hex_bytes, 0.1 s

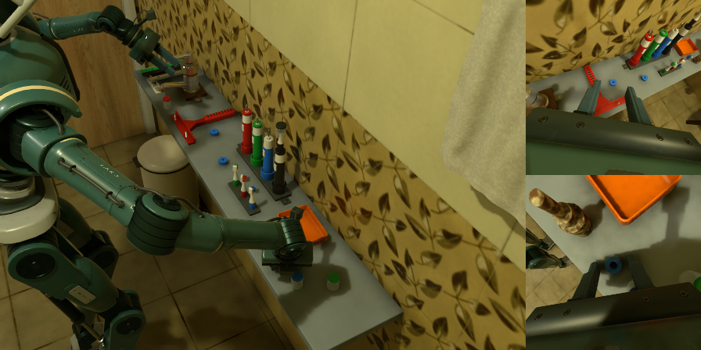R 58 987 767, 1 93 37, 100 0 -3, 47. L -260 778 1328, 76 65 -10, -13 0 -99, 40. Camera 1003, 0 67 74, 100 0 0

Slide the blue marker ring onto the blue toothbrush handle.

8048038018007F37FFF06800800800800800800A1C
